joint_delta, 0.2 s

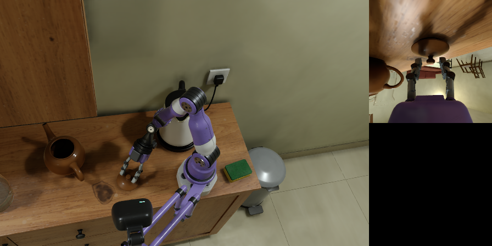R joints 5 19 142 -41 17 100, 205 149 42, 1 63 -78, -100 1 -1, 40. Camera -89 544 1165, 18 -53 -83, -84 -52 14

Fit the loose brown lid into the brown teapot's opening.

R503500500500502498460
